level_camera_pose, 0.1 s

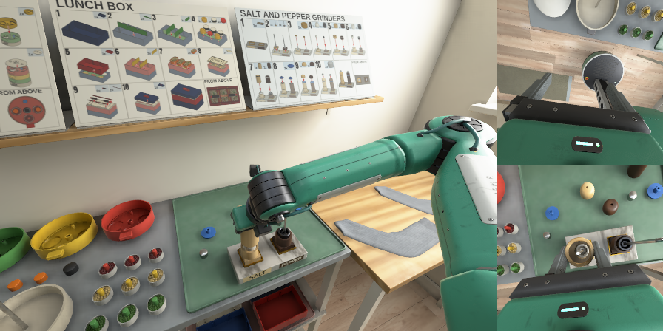R 3 415 393, -18 87 46, 93 -1 37, 48. L -460 232 28, 0 100 0, 93 0 37, 110. Base. Head -22 30. Camera 567, 0 50 86, 100 0 0
R501604348482587546593499537048 L385558257500600500593500537110 B500500500 E500500

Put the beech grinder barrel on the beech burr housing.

R501607348482587546593499537038
